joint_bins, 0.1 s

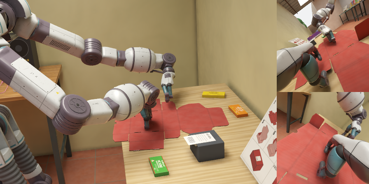R joints 56 18 -69 77 74 -55 -44, 628 126 -1, 1 1 -100, 3 100 1, 23, tips 25 27 131, 26 88 132, 9 54 86. L joints 58 26 -24 31 89 -93 -108, 749 336 27, 0 -31 -95, 2 95 -31, 29, tips 24 -23 135, 25 -90 135, 8 -54 93. Torso joints 557. Base. Camera 640 -1611 823, -2 94 -35, 100 -1 -8

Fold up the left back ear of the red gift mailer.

128 128 128 128 128 128 128 53 128 128 128 128 128 128 128 128 128 127 129 129 134 129 127 133 49 128 128 128 128 128 128 128 128 128 128 128 128 128
